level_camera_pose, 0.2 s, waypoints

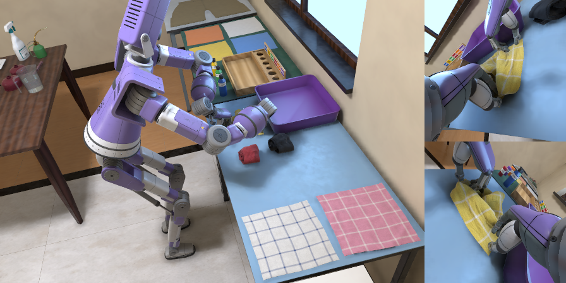R 80 1100 1309, 12 99 7, -36 -2 93, 22, tips 15 28 125, 21 65 125, 4 65 125, -12 66 122. L -85 1101 1338, -6 99 13, -83 2 -55, 11, tips 16 -34 124, 21 -60 125, 4 -61 125, -13 -56 122. Base. Camera 1876, -9 66 75, 99 13 0
R520775577512599507464498593022t500500500i500500500m500500500r500500500 L479775585494599513417502445011t500500500i500500500m500500500r500500500 B500500500

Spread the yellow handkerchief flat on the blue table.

R520774577512599507464498593026t500497499i500503500m500503500r500503500 L479775585494599513417502445000t500490497i500505499m500503499
